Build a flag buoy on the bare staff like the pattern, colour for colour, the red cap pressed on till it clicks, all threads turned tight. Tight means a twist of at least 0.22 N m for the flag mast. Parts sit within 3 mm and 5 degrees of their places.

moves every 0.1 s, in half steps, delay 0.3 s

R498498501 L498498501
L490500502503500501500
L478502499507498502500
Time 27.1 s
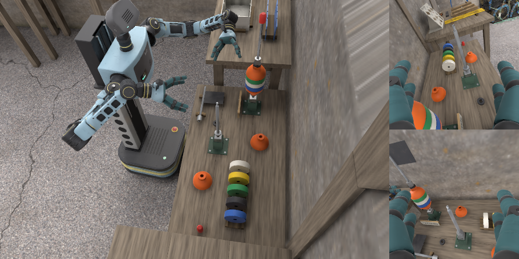C556 R474744456594533513505523403112t519434631i519566631m481566631r481434631e362763419 L521779545488531406407530521112t519566631i519434631m481434631r481566631e471803627

L459506498517494505500
L441508496527492509500
R496500501 L426510495534490513500
L416512492540488516500
L412512491540488517500
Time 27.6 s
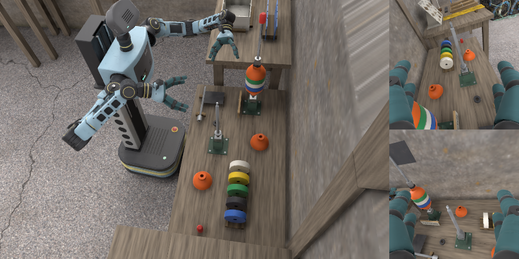C556 R474744455593533513505523403112t519434631i519566631m481566631r481434631e362763419 L517780545489536407406527521112t519566631i519434631m481434631r481566631e470803629

L414512491542486517500
L423510492542488517500
L433508490541488515500
L443508491534490513500
L450506492524494508500
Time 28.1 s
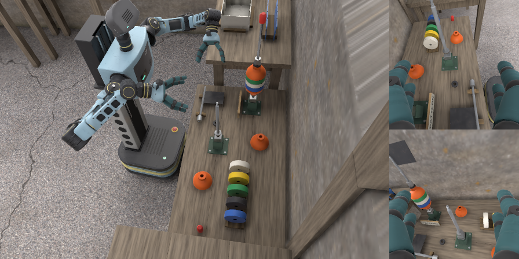C556 R474745456594533512505523403112t519434631i519566631m481566631r481434631e362763419 L500783543492560421402510517112t519566631i519434631m481434631r481566631e469797636

L463504496513496506500
hold
L490500502
hold
hold
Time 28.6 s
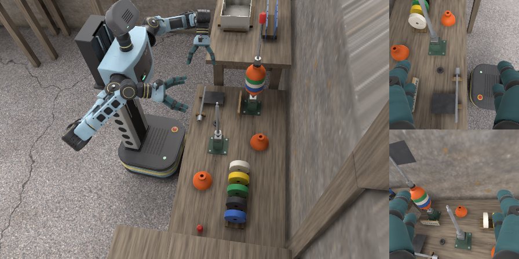C556 R474745455593533512505523403112t519434631i519566631m481566631r481434631e362763419 L489785541492575434401499512112t519566631i519434631m481434631r481566631e473791634

hold
hold
hold
hold
L496498501
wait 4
B502496501
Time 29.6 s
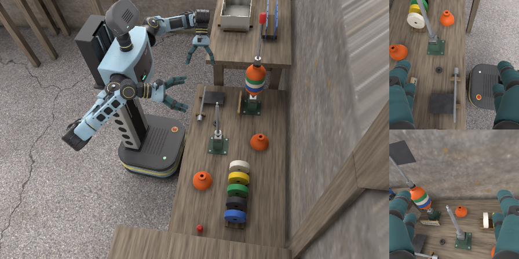C556 R474745455593533512505523403112t519434631i519566631m481566631r481434631e362763419 L488785541491575434401499512112t519566631i519434631m481434631r481566631e473791634

B506487504
B513475507
B519463510
B524453513
B527446515
B529444516
